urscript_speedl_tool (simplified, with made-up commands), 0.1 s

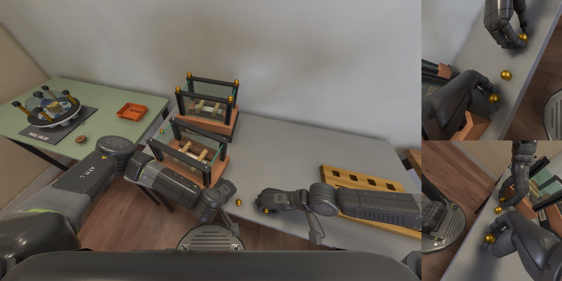R 220 632 145, 0 100 0, -96 0 29, 20, tips 15 27 124, 21 62 125, 4 63 126, -12 58 122, -28 59 109. L 55 633 197, -11 99 11, -73 0 -68, 21, tips 15 -25 125, 21 -61 126, 4 -62 126, -12 -58 122, -28 -60 109. Base. Head 0 51. Camera 651, 0 78 62, 100 0 0

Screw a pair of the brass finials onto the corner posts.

right: speedl(in_tool([0.000, 0.000, 0.000, 0.00, 0.00, 0.00]), a=5)
right: rq_move(247)
right: set_thumb([0.000, 0.000, 0.000])
right: set_index([0.000, 0.000, 0.000])
right: set_middle([0.000, -0.010, -0.005])
right: set_ring([0.000, 0.000, 0.000])
right: set_little([0.000, 0.000, 0.000])
left: speedl(in_tool([0.000, 0.000, 0.000, 0.00, 0.00, 0.00]), a=5)
left: rq_move(246)
left: set_thumb([0.001, -0.048, -0.021])
left: set_index([0.000, 0.028, -0.013])
left: set_middle([-0.001, 0.015, -0.016])
left: set_ring([0.000, 0.000, 0.000])
left: set_little([0.000, 0.000, 0.000])
set_base([0.000, 0.000, 0.00])
set_head([0.00, 0.00])
